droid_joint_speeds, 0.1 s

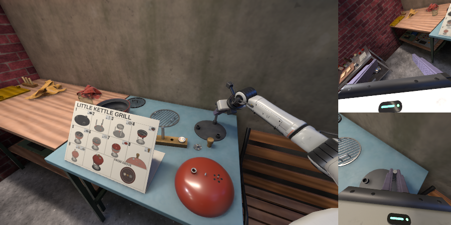R joints 33 61 -20 77 -129 59 18, 606 -587 87, 63 -20 -75, -30 -95 0, 13. L joints 155 -6 55 130 -106 -97 37, 185 530 434, 80 33 -50, 15 -92 -36, 128. Torso joints 379. Base. Head -27 34. Camera 145 -37 528, 74 -38 -55, -45 -89 0

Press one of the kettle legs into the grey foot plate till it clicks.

[0.00, -0.01, 0.00, -0.01, 0.00, -0.01, 0.00, 1.00, 0.00, 0.00, 0.00, 0.00, 0.00, 0.00, 0.00, 0.00, -0.001, 0.000, 0.000, 0.00, 0.00, 0.00]
